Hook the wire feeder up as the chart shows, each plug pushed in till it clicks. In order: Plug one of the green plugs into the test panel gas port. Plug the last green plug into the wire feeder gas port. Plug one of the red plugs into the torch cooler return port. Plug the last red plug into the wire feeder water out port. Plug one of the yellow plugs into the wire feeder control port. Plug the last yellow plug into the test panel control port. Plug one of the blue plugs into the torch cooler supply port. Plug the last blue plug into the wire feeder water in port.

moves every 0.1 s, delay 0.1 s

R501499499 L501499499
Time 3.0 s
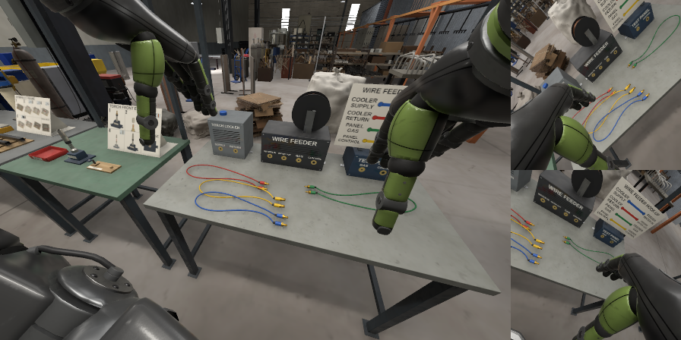C537 R535532287500600499547501588096t515488623i521606624m504606625r487607622l472604602e593493230 L474523310500600500452500412096t515512623i521394624m504394625r487393622l472396602e394507279

Rm500498500
Ri498500500m500481499r500489501l500498501
Ri496500500m500456485r500458494l502476507
Ri495500500m502446462r502437467l506446496
Rm502461457r503452448l507440467
Ri498500500m502484471l505464455
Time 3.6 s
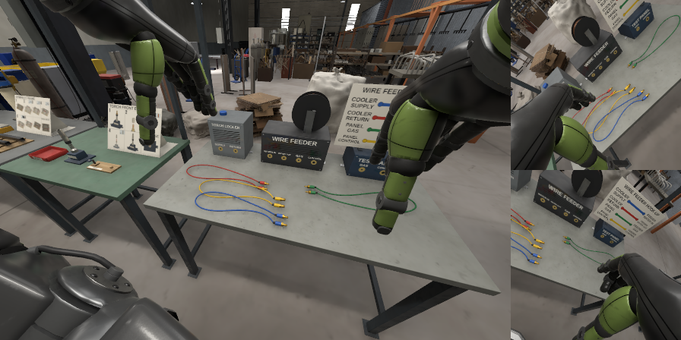C537 R535532287500600499547501588079t515488623i517606624m504559607r488560612l475574609e592493230 L474523310500600500452500412096t515512623i521394624m504394625r487393622l472396602e394507279

Rl501491467
Rm500499494l500501486
Rm500500495r500500498l500501496
Rr500500496l500501497 B503500501
B510501505
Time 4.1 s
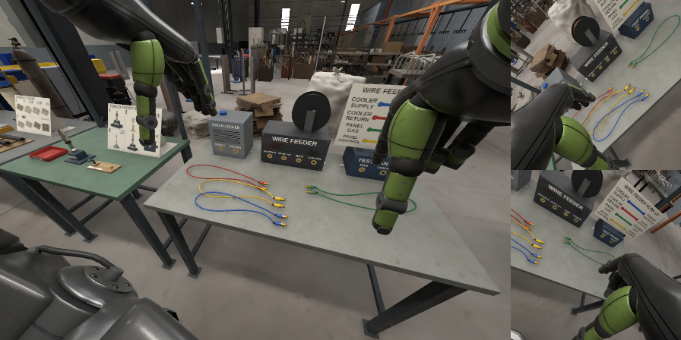C537 R535532287500600499547501588071t515488623i515606624m506543575r490540570l479539562e592493230 L474523310500600500452500412096t515512623i521394624m504394625r487393622l472396602e394507279

B520503510
R503501504 B531505514
B540506517
B546506520
B551507523
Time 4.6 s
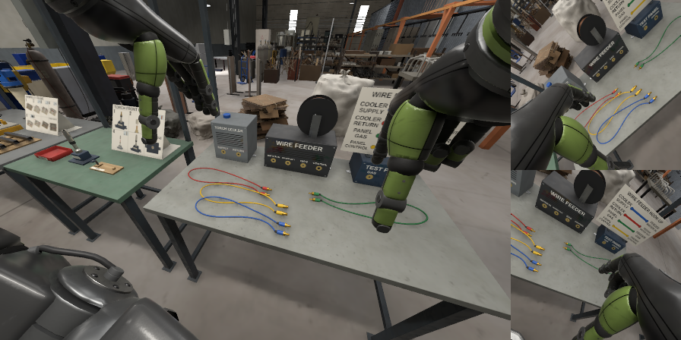C537 R536532288500600500547500588072t515488623i515606624m506543574r490540567l478539560e593493232 L474523311500600500452500412096t515512623i521394624m504394625r487393622l472396602e395507281

B556509526
B557509526
B557508526
B555508525
B552508524
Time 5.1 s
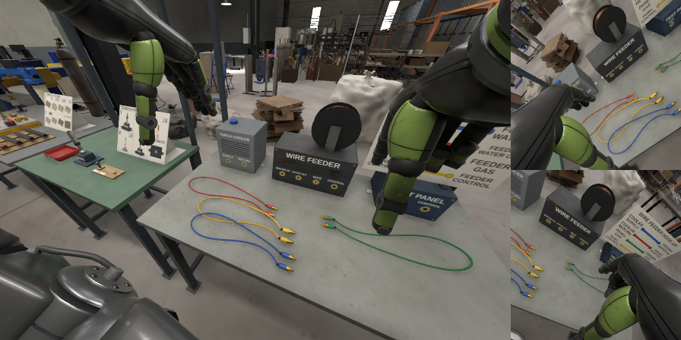C537 R535532287500600499547501588072t515488623i515606624m506543574r490540567l478539560e592493230 L474523310500600500452500412096t515512623i521394624m504394625r487393622l472396602e394507279

B546507521
B539506518
B531504514
B522503510
B511501505
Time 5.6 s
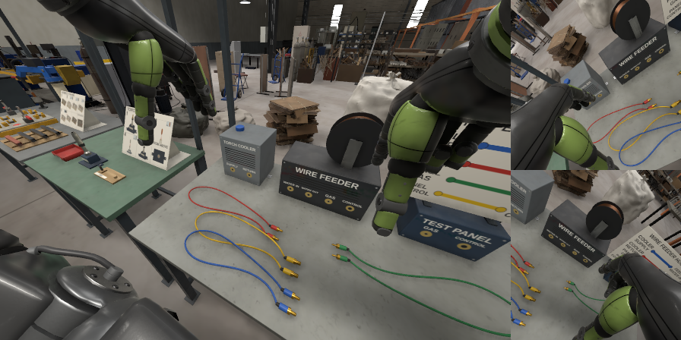C538 R535533287500600499547501588072t515488623i515606624m506543574r490540567l478539560e592493229 L474523310500600500452499412096t515512623i521394624m504394625r487393622l472396602e393507277

hold
hold
hold
hold
hold
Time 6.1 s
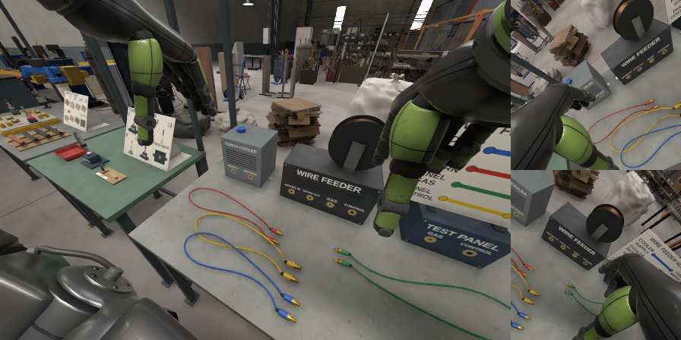C537 R535532287500600500547500588072t515488623i515606624m506543574r490540567l478539560e593493231 L474522310500600500452500412096t515512623i521394624m504394625r487393622l472396602e394508279

hold
hold
hold
hold
R506508501501500502500t500511502i500489502
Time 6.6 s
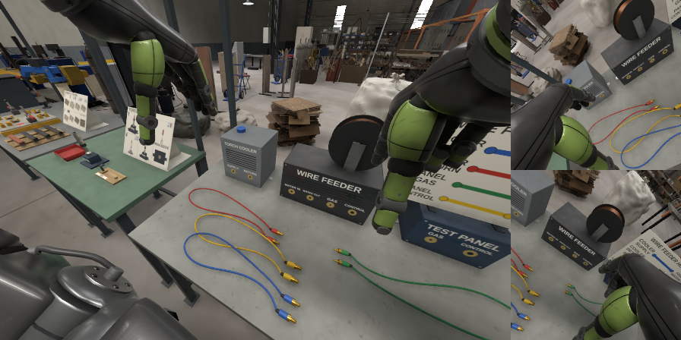C538 R535533287500600499547501588072t515488623i515606624m506543574r490540567l478539560e592493230 L474523310500600500452500412096t515512623i521394624m504394625r487393622l472396602e394507279

R512519506501499504500
R518529510501499506500t500512500i500487499
R522535512501499507500t500509496i500489492
R524539513501498506500t500509492i500488486
R523539513501499505500t501512484i501489485e525526499
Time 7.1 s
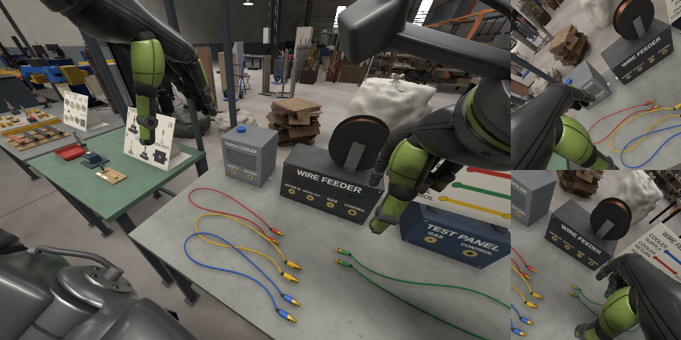C537 R542545291492600501546503589047t515503624i515587623m506543574r490540567l478539560e603501231 L474523310500600500452500412096t515512623i521394624m504394625r487393622l472396602e394507279

R513524507t500510486i501490490
R504507501500500501500t500511490i501490496
Rt501511496i501494499
Rt501506499i501495500
Rt501507500i500496500
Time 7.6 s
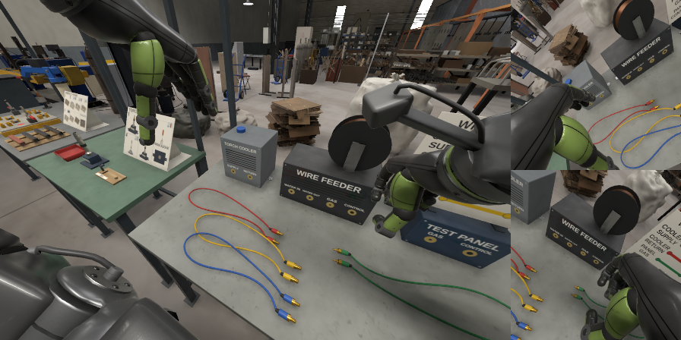C537 R548556295487599501545505589021t516521606i517570608m506543574r490540567l478539560e609509231 L474523310500600500452500412096t515512623i521394624m504394625r487393622l472396602e393508279

Rt500499500i501496499r500500499l501500499
Rt500499500i500498500l501500500
R501498499t500501500
R501498499t501504500
Rt500505498i501495498m500500499l500500499
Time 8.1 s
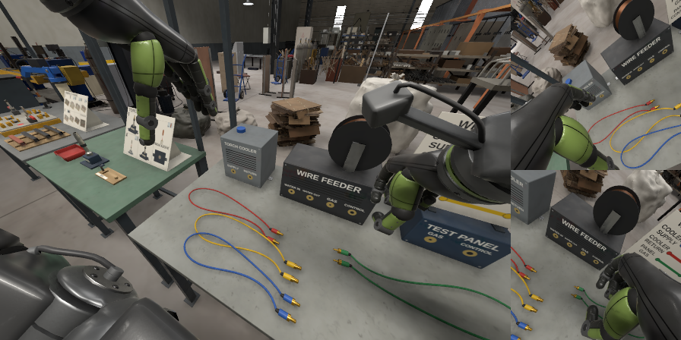C537 R548555295487599501545505589015t517525607i517566608m506543574r490540566l479539559e609509231 L474523310500600500452500412096t515512623i521394624m504394625r487393622l472396602e393507279

Rt500502500i500499500m500500501l500499500
Ri500501500m500500501
R500500499500500501500t500499501l500500501
R497501498500500503500
R491503497498500508500
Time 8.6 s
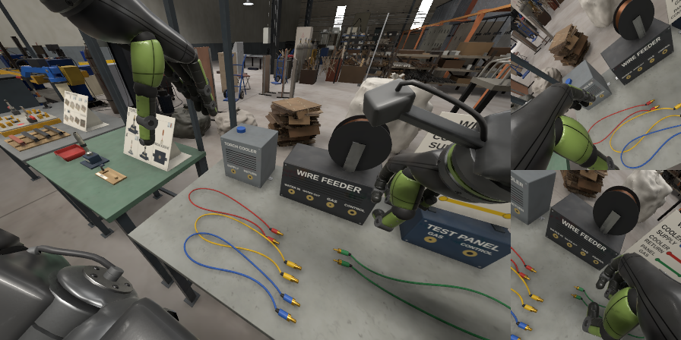C537 R548555295486599501545505589011t517528607i518566607m506543574r490540566l479539560e609509231 L474523310500600500452500412096t515512623i521394624m504394625r487393622l472396602e394507279

R485505496496501513500
R479506494494502519500
R472506492492503525500e507513504
R467503491490505530500e508515504
R463498489487507534500
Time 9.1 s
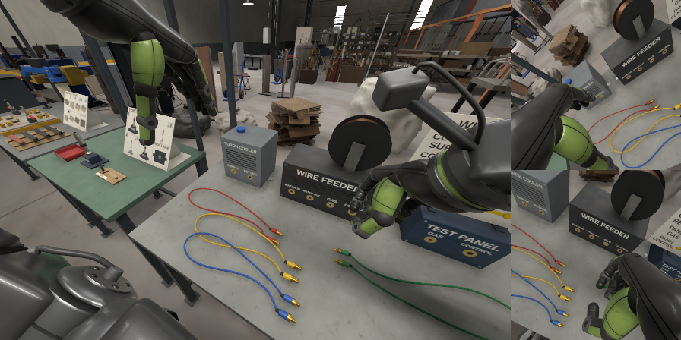C537 R536558292458591493543526586012t517528607i518566607m506543574r490540566l479539560e612514233 L474523310500600500452500412096t515512623i521394624m504394625r487393622l472396602e394507279

R460491488483509539500
R461482489479511543500
R465472493474514546500
R472463498469516549500
R482455504465517551500
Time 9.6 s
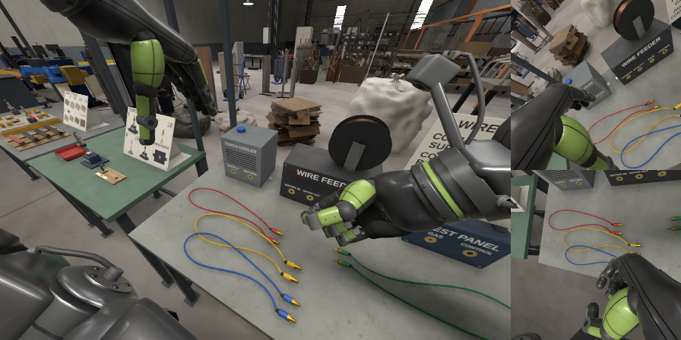C537 R513549287406532486518578560012t517528607i518566607m506543575r490540566l479539560e617527237 L474523310500600500452500412096t515512623i521394624m504394625r487393622l472396602e394507279

R496450513460519553500
R511450523456519554500
R526455533452518554500
R541464541449518555500
R553479547447517555500
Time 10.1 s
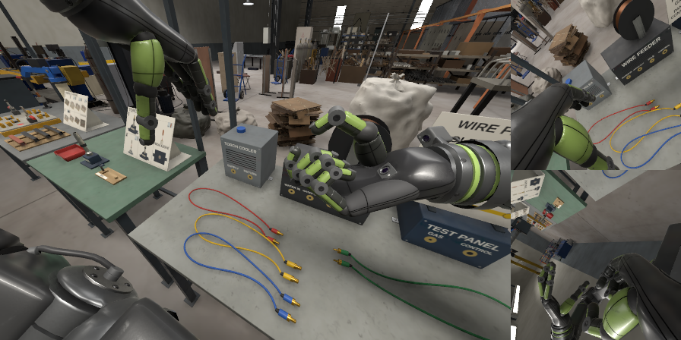C537 R514520299425444534440580498012t517528607i518566607m506543575r490540566l479539560e623546237 L474523310500600500452500412096t515512623i521394624m504394625r487393622l472396602e394507279

R562497549446515556500
R567517548446514557500
R568536543447514557500
R565552534448514555500
R559565523450514554500
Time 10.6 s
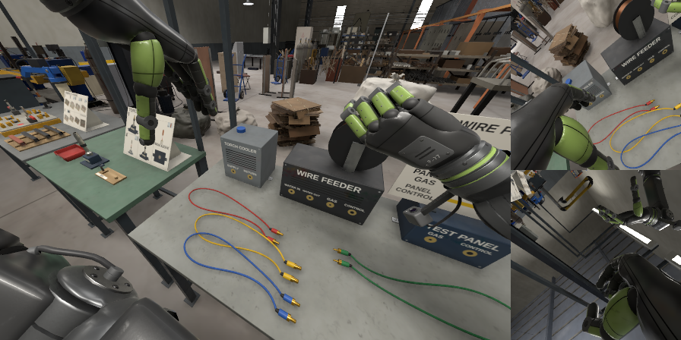C537 R551524328499478598404472493012t517528607i518566607m506543575r490540566l479539560e625565231 L474523310500600500452500412096t515512623i521394624m504394625r487393622l472396602e393507279

R550574512452515552500e499530483
R541578501454516548500e498527483
R531578490457516544500e497523483
R522575481459517541500e497519484
R514568474462517536500e498515484
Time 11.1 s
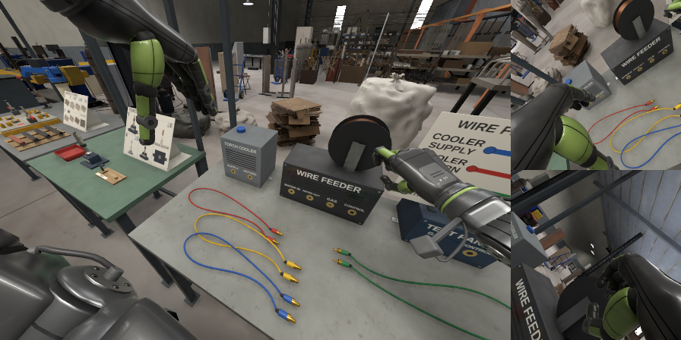C537 R576569331502568574470430565012t517528607i518566607m506543575r490540566l479539560e624579221 L474523310500600500452500412096t515512623i521394624m504394625r487393622l472396602e393507279

R508559469465515531500e497514485
R504551468468514526500e498511486
R501542469472512522500e498509488
R499533471476511518500e498508490
R498526474480509514500e498506492
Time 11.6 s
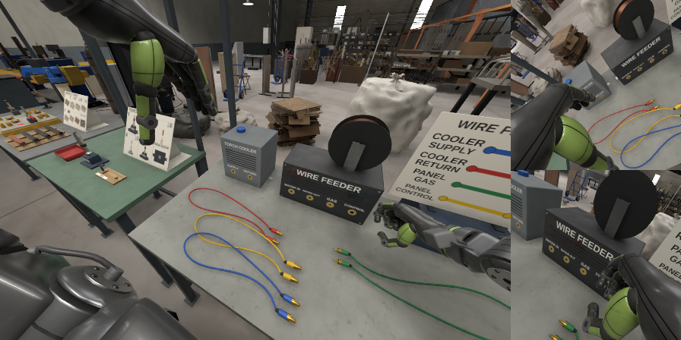C537 R579601313467591524522482596012t517528607i518566607m506543575r490540566l479539560e623586213 L474523310500600500452500412096t515512623i521394624m504394625r487393622l472396602e393507279

R497518479484507510500e498504495
R498512484488504507500e499502496
R498507491493502504500
hold
R499500499
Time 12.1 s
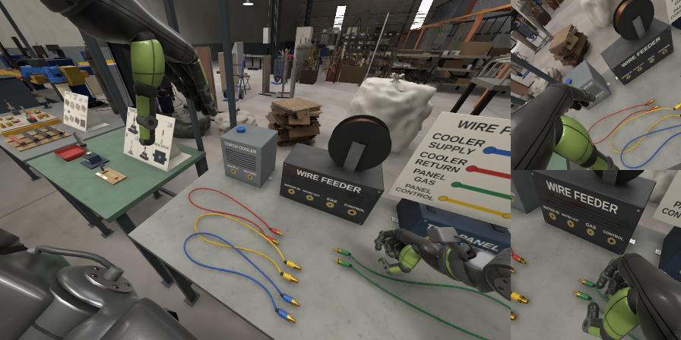C537 R577611302452587505534513593012t517528607i518566607m506543575r490540566l479539560e622589209 L474523310500600500452500412096t515512623i521394624m504394625r487393622l472396602e393507279

R500499499500500500500
hold
R501500500
R504511508
R509525517
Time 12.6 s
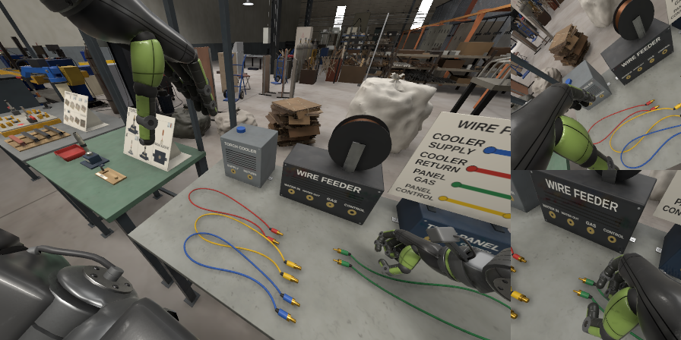C537 R577611302452587505534514593012t517528607i518566607m506543575r490540566l479539560e622589209 L474523310500600500452500412096t515512623i521394624m504394625r487393622l472396602e393507279

R511532522
R512533523
R512533523
R512533522
R511529518
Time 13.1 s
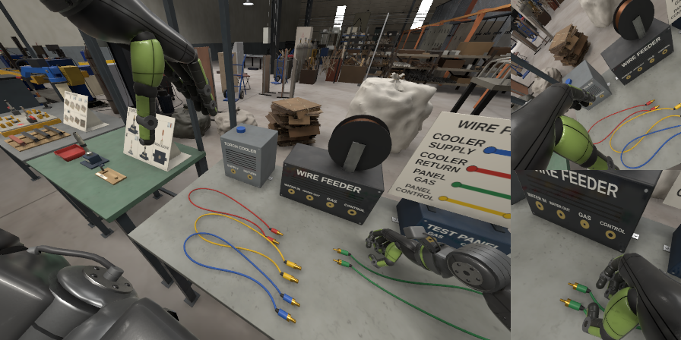C537 R583628313451587504534515593012t517528607i518566607m506543575r490540566l479539560e618596215 L474523310500600500452500412096t515512623i521394624m504394625r487393622l472396602e393507279

R509523515
R505513509
hold
R500499499
hold
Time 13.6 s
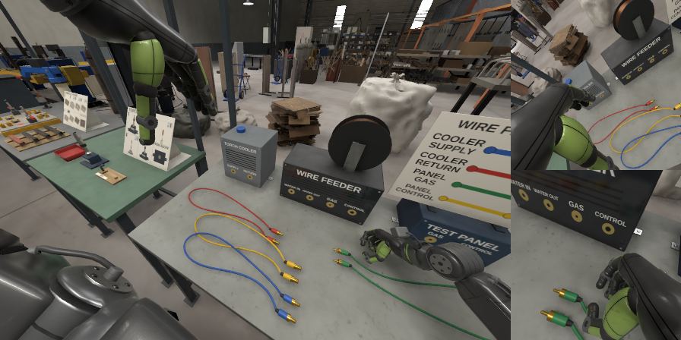C537 R586639320451587504534514593012t517528607i518566607m506543575r490540566l479539560e615600219 L474523310500600500452500412096t515512623i521394624m504394625r487393622l472396602e393507279

hold
hold
hold
R499499500
hold
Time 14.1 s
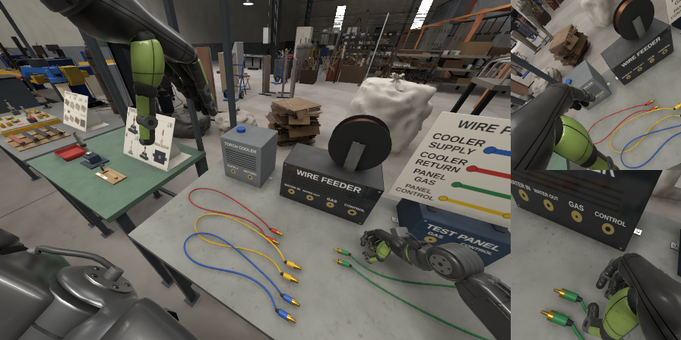C537 R586639320452587504534514593012t517528607i518566607m506543575r490540566l479539560e615600219 L474523310500600500452500412096t515512623i521394624m504394625r487393622l472396602e393507279

hold
hold
R489508504
R479517509
R479521508500501500500
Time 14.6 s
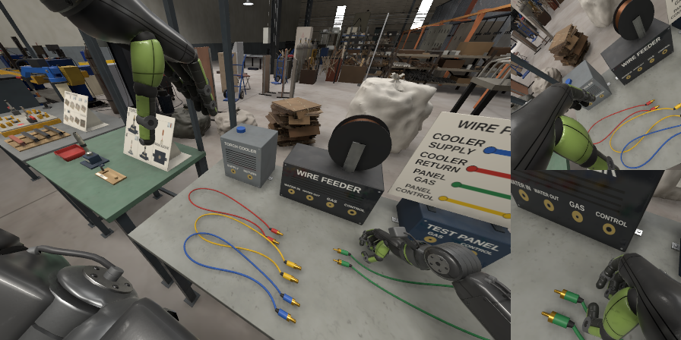C537 R584640321452587504534514593012t517528607i518566607m506543575r490540566l479539560e614601220 L474523310500600500452500412096t515512623i521394624m504394625r487393622l472396602e393507279

R486520506
R492516503
R497511501
R502506502501500500500
R503502504503500499500
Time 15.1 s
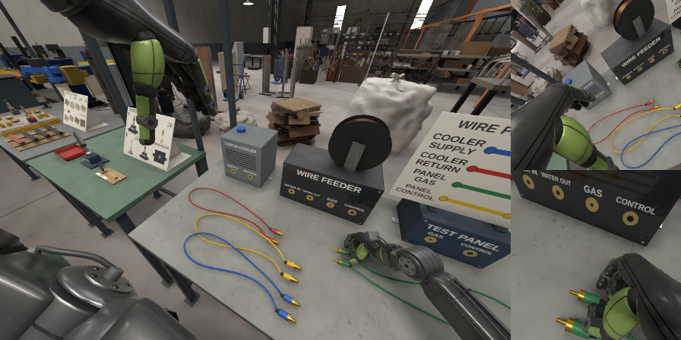C537 R578650324452587505535514593012t517528607i518566607m506543575r490540566l479539560e609606224 L474523310500600500452500412096t515512623i521394624m504394625r487393622l472396602e393507279

R504502505505500498500
R504503504507500497500
R503503503510500496500
R501502501512500496500
R500501499508500498500
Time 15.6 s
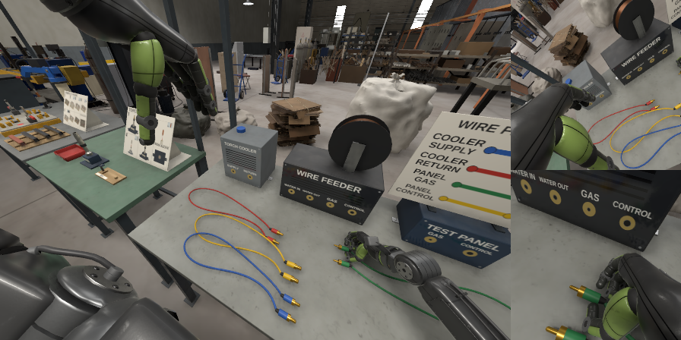C538 R580652327456588514535502594012t518528606i518566607m506543575r490540566l479539560e608608222 L474523310500600500452500412096t515512623i521394624m504394625r487393622l472396602e393507279

R500502498503500499500
hold
hold
Rt499504501i500496501
hold
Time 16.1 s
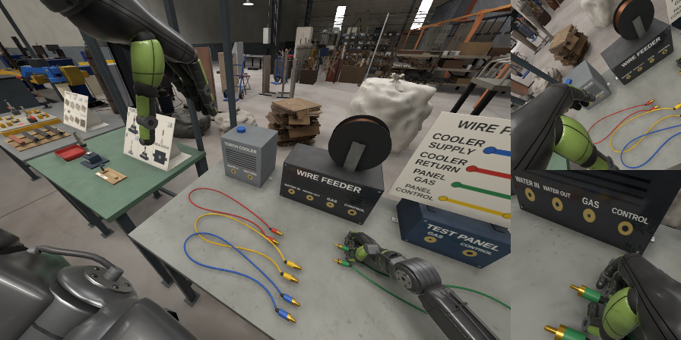C537 R580651328458588521535494594011t518528606i518566607m506543575r490540566l479539560e607609219 L474523310500600500452500412096t515512623i521394624m504394625r487393622l472396602e394507279

Ri500495500
Rt499502500i501494499
Rt499502500
Rt499500500i500498499
Rt500507497i501493496m500500497r500501498l500500498
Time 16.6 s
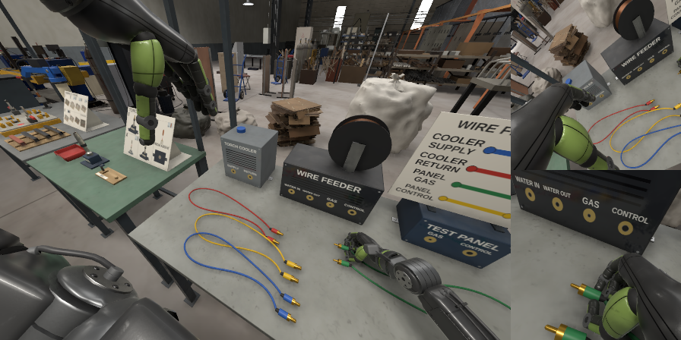C537 R580651328458588521535494594004t518532606i518560608m506543574r490540566l479539560e607609219 L474523310500600500452500412096t515512623i521394624m504394625r487393622l472396602e394507279

Rt501513493i503487492r500500497
Rt501514493i503486492m500500497r500500497l501500497
Rt501515493i502484491m500500497r500500497
Rm500500497r500500497l501501497
Rt501515493m500500497r500500497
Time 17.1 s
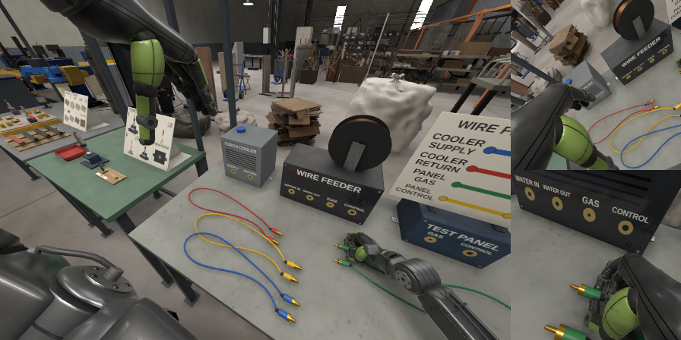C537 R580652328458588521535494594002t519534605i519558607m506543570r490540562l479539557e607609219 L474523310500600500452500412096t515512623i521394624m504394625r487393622l472396602e394507279

Rm500500497r500500497l500500498
Rm500500497r500501497l500500498
R501500499
R502494498499501500500m500500497l500501498
R504485497499503501500m500501498r499501499
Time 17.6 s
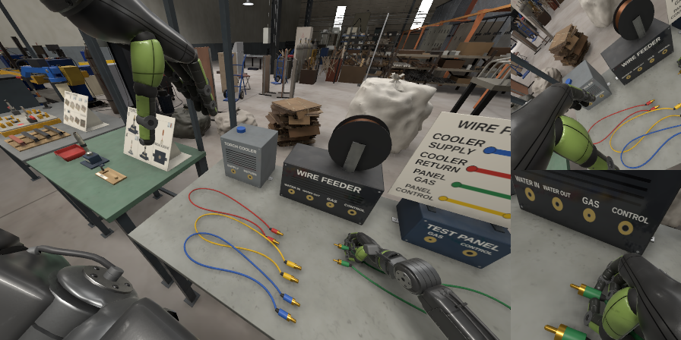C537 R580652328458588521535494594002t519534605i518558607m506543566r491541558l479540553e607609219 L474523310500600500452500412096t515512623i521394624m504394625r487393622l472396602e394507279

R510477495500509502500t501511495i503488494m500501498r499501499l500501498
R517475491500515502500t500506497i501492496m500501498r499501498
R522477488499517503500m500501499r500501499l500501499e506496486
R525480487499517503500t501508496i498491495r500502499e506495486
R527485486499518503500t502510495i502489494e504497486
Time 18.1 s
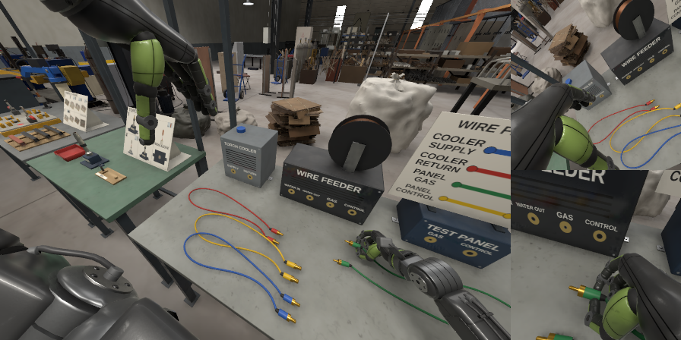C537 R587641324460587528553497585003t518534606i518559608m506545562r490542556l478541551e609608215 L474523310500600500452500412096t515512623i521394624m504394625r487393622l472396602e393507279

R528488486499518504500t502511494i503488493
R528490487499518503500t501510495
R528491488499518503500t501508496i501490495
R528493488499518503500t501507497i498491495
R528495488499518503500t501506497i498492496
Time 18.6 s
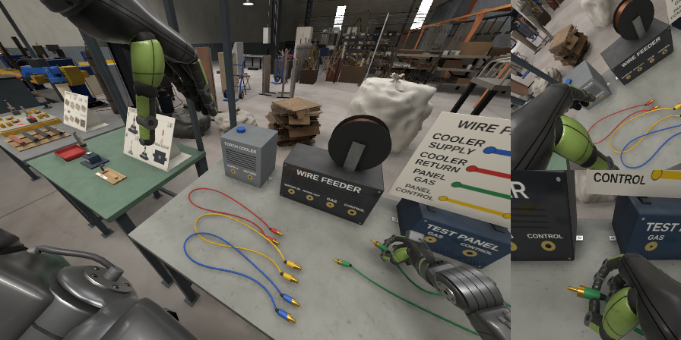C537 R603635318466585540579502562003t518534606i521559608m506545562r490543556l478542551e611607208 L474523310500600500452500412096t515512623i521394624m504394625r487393622l472396602e393507279

R527497490499518503500
R526498491499518503500
R524499492499518503500e500500501
R524500492499518503500
R523501493499518503500
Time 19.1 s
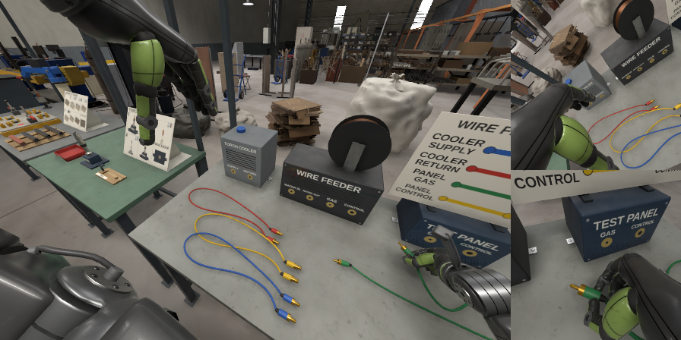C537 R618634312477584548595509531003t518534606i518559608m506545562r490543556l478542551e610607206 L474523310500600500452500412096t515512623i521394624m504394625r487393622l472396602e393507279

R521502495499518503500
R520502496499518503500
R519503497498518503500
R518504499498518503500
R516505501499518503500
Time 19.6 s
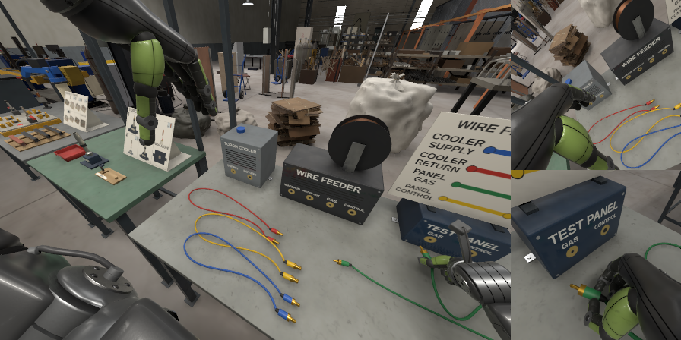C537 R630635310489585552599515496003t518534606i518559608m506545562r490543556l478542551e608609211 L474523310500600500452500412096t515512623i521394624m504394625r487393622l472396602e393507279

R514506502499518503500
R513505504499518503500
R512505507499518503500
R511505509499517502500e495498526
R510504512499511501500
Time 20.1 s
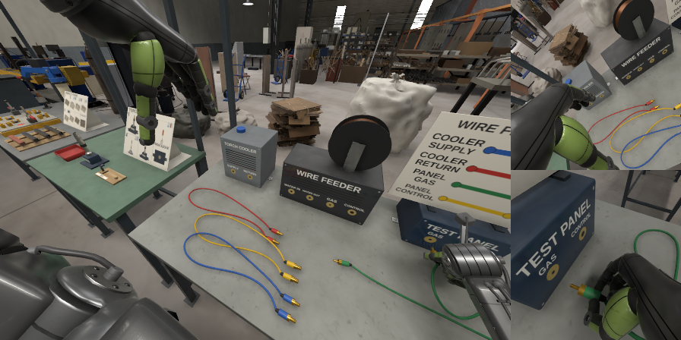C537 R639639312502586552591520463003t518534606i518559608m506545562r490543556l478542551e604611223 L474523310500600500452500412096t515512623i521394624m504394625r487393622l472396602e393507279

R509503513
R505501508
R502499502
R500498499501500500500t501506497
hold
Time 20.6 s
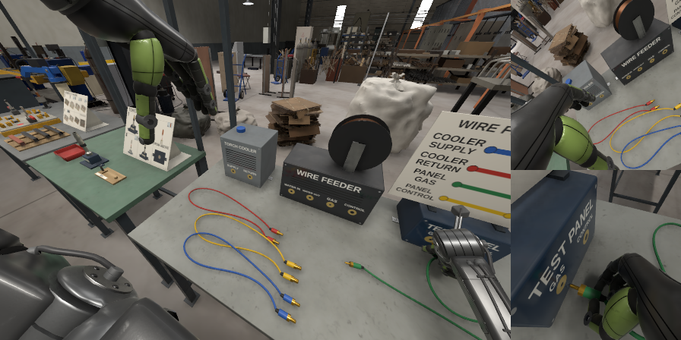C538 R643640317506586550586521454003t518534606i518559608m506545562r490543556l478542551e603609230 L474522310500600500452500412096t515512623i521394624m504394625r487393622l472396602e393507279

hold
R502498504498498501500
R503498509497496501500
R503498508
R502499505
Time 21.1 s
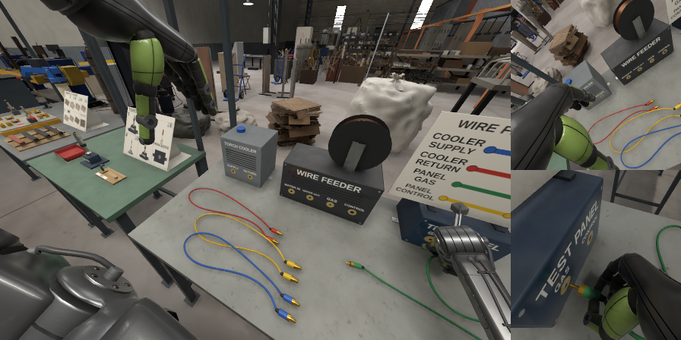C537 R643640319504587549587521456003t519534606i518559608m506545562r490543556l478542551e603608233 L474522310500600500452500412096t515512623i521394624m504394625r487393622l472396602e393507279

R502499504
R503499505
hold
R501498502t502508497i502491495
Rt502510496i502489494
